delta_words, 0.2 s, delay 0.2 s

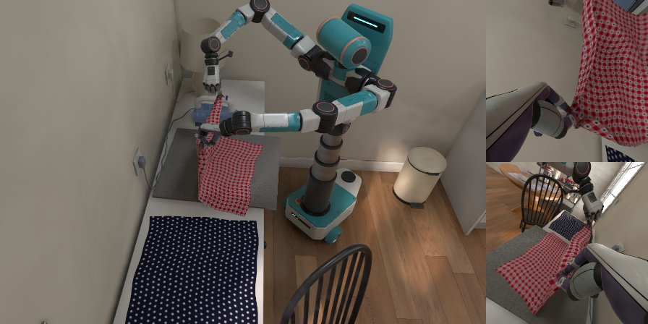R -93 1015 1440, 16 99 2, -10 4 -99, 0, tips 22 46 119, 21 61 122, 7 36 87, -9 32 82, -19 33 74. L -143 1020 1088, -51 81 -29, 65 14 -75, 0, tips 22 -48 118, 21 -62 123, 7 -36 87, -9 -31 79, -19 -32 72. Camera 1309, 1 71 70, 100 -2 0

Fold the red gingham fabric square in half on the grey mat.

R right 56 up 56 away 2 tipaway 0t500504498i500498500m500500500r500500499l500500501 L right 64 up 50 away 1 tipaway 3 cw 10 tipright 12t501495497i501504499m500500500r500500499l501500500
